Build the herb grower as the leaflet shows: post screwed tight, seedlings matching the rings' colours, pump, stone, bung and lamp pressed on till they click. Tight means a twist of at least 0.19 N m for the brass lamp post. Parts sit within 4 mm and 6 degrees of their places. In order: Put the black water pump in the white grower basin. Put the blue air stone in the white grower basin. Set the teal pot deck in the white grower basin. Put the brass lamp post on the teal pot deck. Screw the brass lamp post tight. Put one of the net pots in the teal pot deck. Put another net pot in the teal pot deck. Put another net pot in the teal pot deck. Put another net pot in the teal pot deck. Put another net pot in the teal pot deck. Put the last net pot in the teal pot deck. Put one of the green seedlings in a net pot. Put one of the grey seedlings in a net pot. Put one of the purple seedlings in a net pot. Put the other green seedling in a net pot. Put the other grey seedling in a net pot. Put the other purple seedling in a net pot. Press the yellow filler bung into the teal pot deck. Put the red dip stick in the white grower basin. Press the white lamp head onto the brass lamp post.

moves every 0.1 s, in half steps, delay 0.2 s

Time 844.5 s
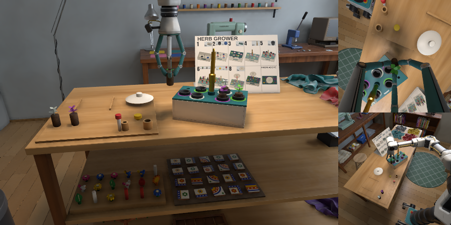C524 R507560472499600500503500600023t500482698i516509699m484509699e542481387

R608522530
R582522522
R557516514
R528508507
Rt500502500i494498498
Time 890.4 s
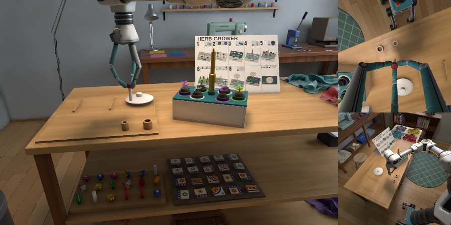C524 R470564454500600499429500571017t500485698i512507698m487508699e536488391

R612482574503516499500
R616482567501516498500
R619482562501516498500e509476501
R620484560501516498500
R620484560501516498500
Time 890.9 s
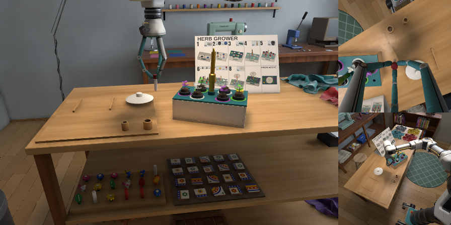C524 R492561471500600500439500579017t500485698i512507698m487508699e537484391

R617486558501516498500
R602494552501514498500
R583508541501512498500
R552522525
R527528513
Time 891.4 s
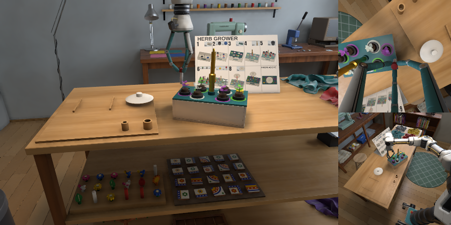C524 R517559484500600499448500585017t500485698i512507698m487508699e536481393

R511522502
hold
hold
hold
hold
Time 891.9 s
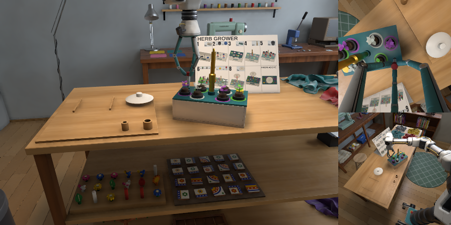C524 R523564487500600500450500587017t500485698i512507698m487508699e534483395

hold
hold
R495496497
hold
hold
Ri491496497
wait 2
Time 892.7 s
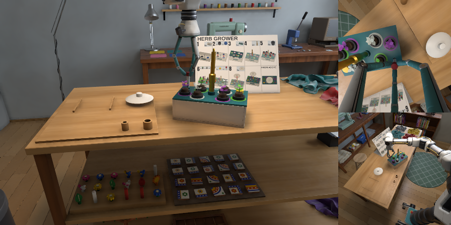C524 R523564487500600500450500587017t500485698i512507698m487508699e534483395

R498500496502500501500
R498504496
R499508497
R499510497
R499510497
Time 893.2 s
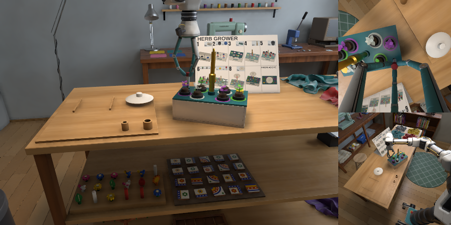C524 R522564487500600500450500587016t500485698i512507698m487508699e534483395

R498510496
R498510496500500500500
R498510496
R497510498
R497510498
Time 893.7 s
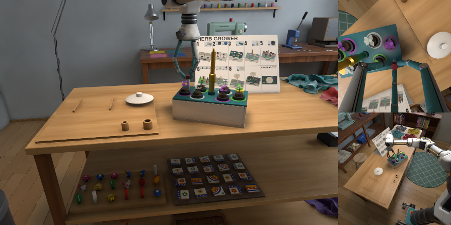C524 R523567487500600500450500587016t500485698i512507698m487508699e534484395

R498510496
R498510496
R499510497
R499510497
R499510497
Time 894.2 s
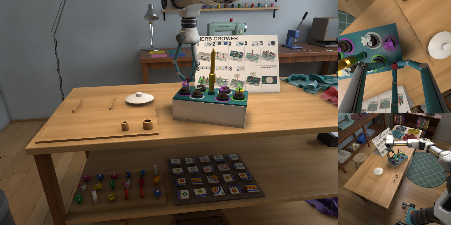C524 R522570487500600500450500587016t500485698i512507698m487508699e533485395

R498510496
R498510496
R498510496
R499510497
R499510497
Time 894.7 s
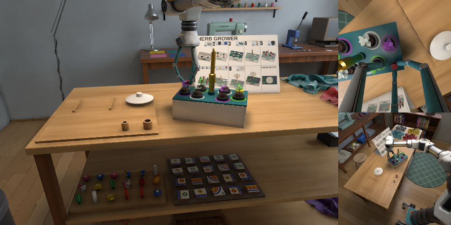C524 R522573487500600500450500587016t500485698i512507698m487508699e532486395

R498510496
R497510498
R497510498
R497510498
R498508496
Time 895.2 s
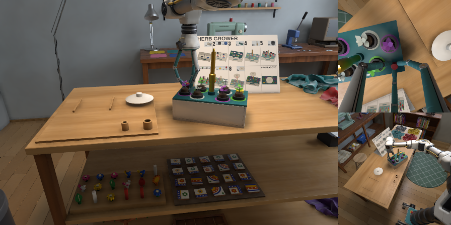C524 R523576487500600500450500587016t500485698i512507698m487508699e532488395

hold
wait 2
Rt500504499i494497498m507496498
Rt500501499i498499499m502499499
Rt500499500i501500500m499500500
Rt500499500i501501500m499501500
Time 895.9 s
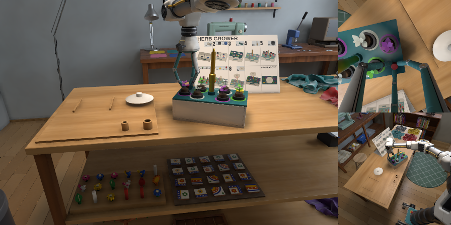C524 R522578487500600500450500587017t500485699i512507698m487508699e531488395

Rt500498500i501501500m498501500
Rt500498500i502501500m498501500
Rt500494500i505503500m495503500
Rt500491501i509505501m492504501
Rm493504501
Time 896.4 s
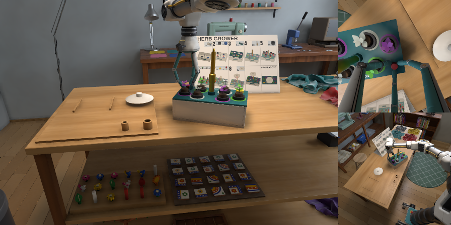C524 R523578487500600500450500587023t500482699i515509698m484509699e531488395

Rt500496501
Rt500498500i502501500m497502500
Rm497502500
R498494496
R498480496
R497462498
R485442503m501500500e502476508
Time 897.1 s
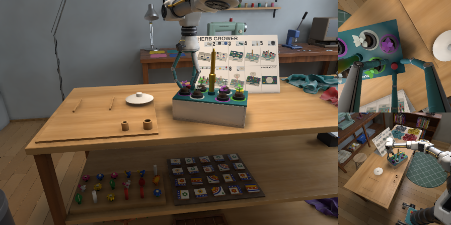C524 R522577487500600500450500587042t500473699i523513699m475514699e531488395

R466436506m501499500e495472516
R438456515e476486525
R414484522e457504535
R393516529e437518545
R384530533
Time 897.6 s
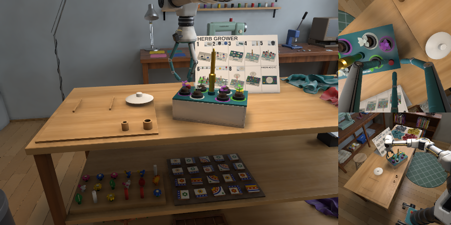C524 R518568488500600501450499587042t500473699i523514699m476514699e532484397

R380538532
R380540532
R379542530
R381542531
R386538529
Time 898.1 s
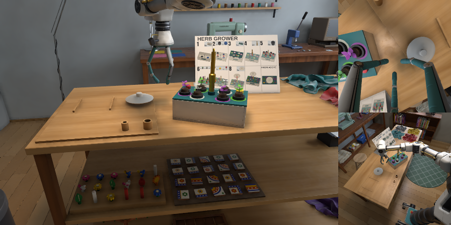C524 R495574495500600500450500587042t500473699i523514699m476514699e517489406

R396534528
R421524521
R444516514
R469508505
R487502499
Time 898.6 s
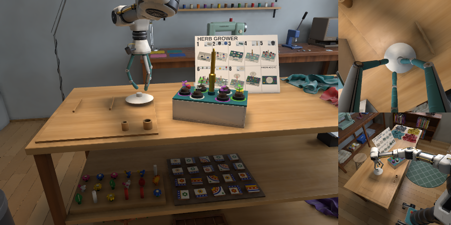C524 R472583502500600500450500587042t500473699i523514699m476514699e495493414

hold
hold
hold
hold
hold
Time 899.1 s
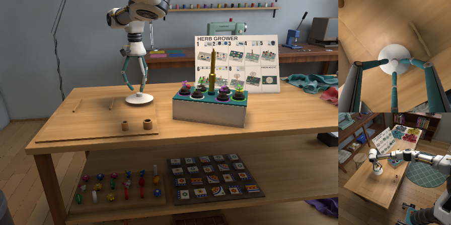C524 R468584503500600500450500587042t500473699i523514699m476514699e491493415

hold
R500496496
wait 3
R498510496
R498522496
R498532496
R497528498
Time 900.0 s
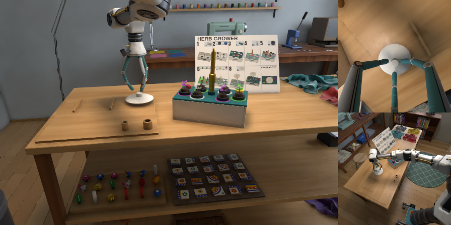C524 R469584503500600500450500587042t500473699i523514699m476514699e492494415

R498518496
hold
hold
hold
hold
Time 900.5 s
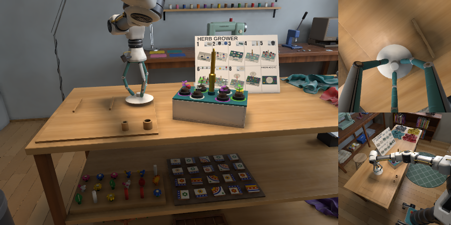C524 R468590503500600500450500587042t500473699i523514699m476514699e488496415

R498498496t500505500i496497500m505498500
R498500496t500511500i491495500m509495500
R498502496t500504499i495497499m506497499
R498500496t500514495i481489493m519489493
Rt500503500i498499500m499500500
Rt500508498i490495497m510494497
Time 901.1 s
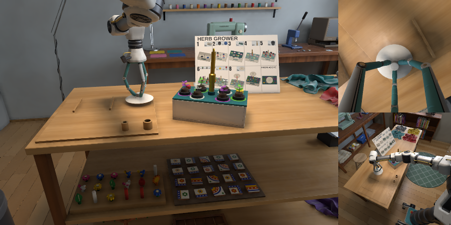C524 R468591503500600500450500587026t500480699i516509699m483510699e487496415

Rt500520494i475486490m525485490
Rt500531487i461477479m541477479
Rt500530487i462477479
hold
hold
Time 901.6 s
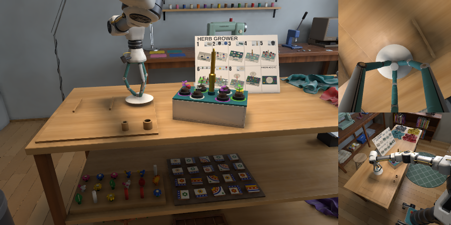C524 R468591503500600500450500587021t500484698i514509698m485509698e487496415

R499492495i462476479m538476479
R500476496
R501452494e523478504
R508418493e547464502
R520390486
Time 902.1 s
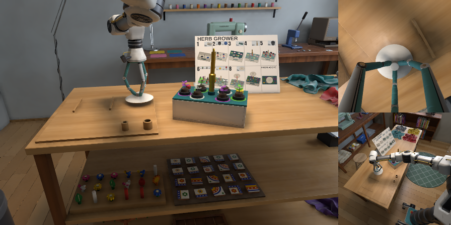C524 R468589503500600500450500587021t500484697i514509698m485509698e488496415

R539378476
R558376467
R577388459
R590398452
R598408450
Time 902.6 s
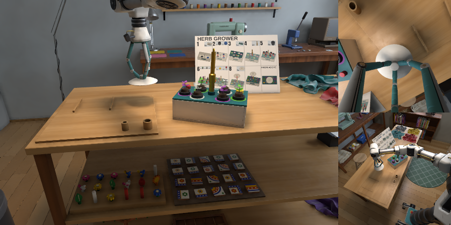C524 R476567500500600501450499587021t500484697i514509698m485509698e504488412

R602412448e590460455
R604414447e585460452
R604414447e579458451
R604414447e573460450
R603414449
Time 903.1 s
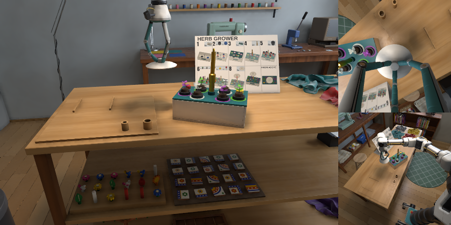C524 R497548490500600501450499587021t500484697i514509698m485509698e526480403

R603414446
R603414446
R603414446
R603416446m539477479
R601420449
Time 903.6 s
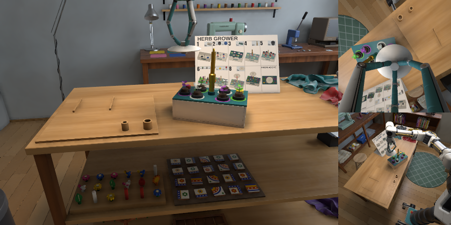C524 R520531479500600501450499586021t500484697i514509698m485509698e541472391

R595432451
R580468458498500499500
R560504468
R535532479
R518540489
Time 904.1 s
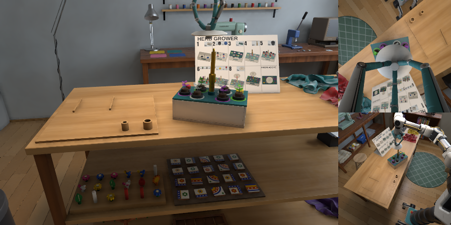C524 R540518469499600501450499586021t500484697i514509698m485509698e550466380

R503528495
hold
R498500496t500528489i462476478
hold
hold
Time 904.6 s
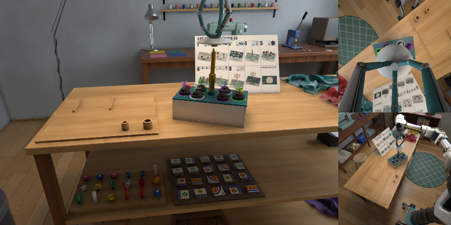C524 R544525468500600500450500586021t500484697i514509698m485509698e552467376

R497498498
hold
R496502500
R497506498
R497508498
R498510496
R498508496
R498510496
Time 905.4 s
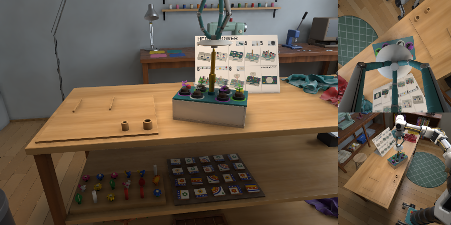C524 R544526468500600500450500586021t500484698i514509698m485509698e552468377

R499510497
R499514497
R499516497e500500500
R498518499
R499518497
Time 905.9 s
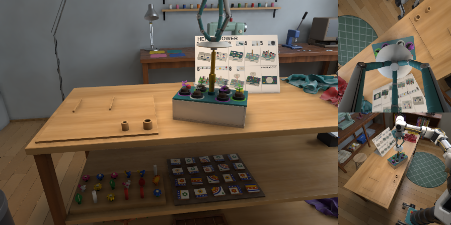C524 R544528468500600500450500586020t500484698i514509698m485509698e552468376

R499522497
R499526497
R499528497
R500528500t500530487i463478480
R501530498
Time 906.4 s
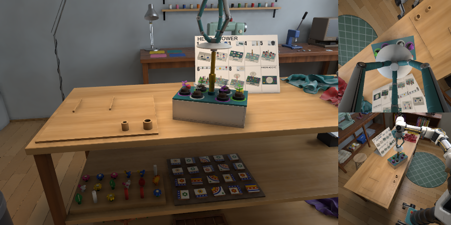C524 R544529468500600501450499587020t500484698i513509697m485509698e552468376

R500534500
R500536500
R500540500
R502500501
R502500501497500501500
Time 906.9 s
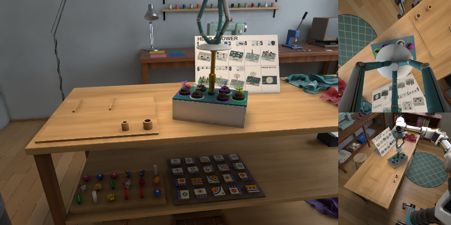C524 R544530468500600501450499587020t500483697i514508697m486509697e552468376

hold
Rm537478481
R499504497
hold
R499500497
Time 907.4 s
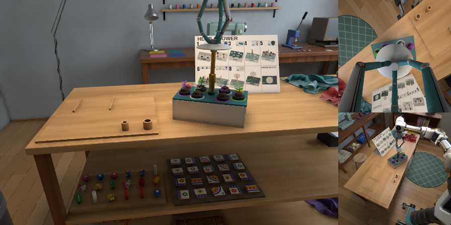C524 R544530468499600500450499587020t500483697i514508697m486509698e552468376

R498494496
R499492497
R499492497
hold
hold
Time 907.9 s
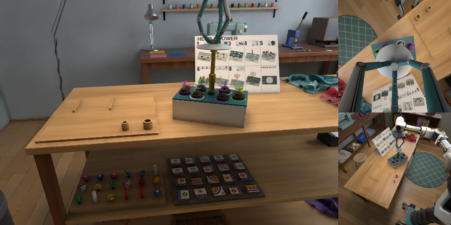C524 R544530468499600500450500587020t500484697i514509697m486509698e552468376

R498490496
R498488496499498497500
Rt500529489i462478480m538477480
hold
hold
R496496495
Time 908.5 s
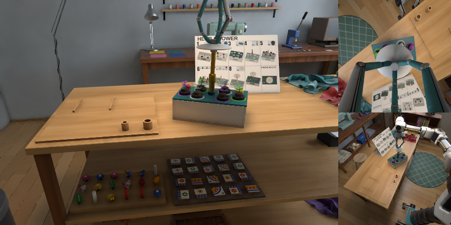C524 R544529468500600500449500586021t500484697i514509697m485509698e552468376

hold
hold
R498494496
R498496496
hold
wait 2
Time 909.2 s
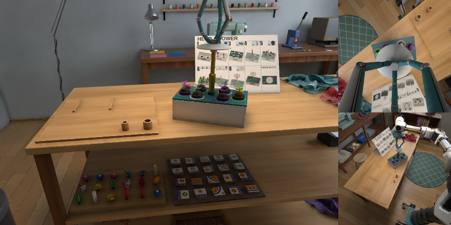C524 R544529468500600500449500586021t500484697i513509697m485509698e552468376

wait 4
Rt500524491i470481485m532481484
Rt500509498i488493496m513493496
Rt500499500i500500501m500500501
Rt500499500i501501500m499501500
Rt500499499i501501499m499501499
Rt500498500i501501499m499500499
Rt500495500i505502500m495502500
Rt500487502i512506501m489506501
Rm490506501
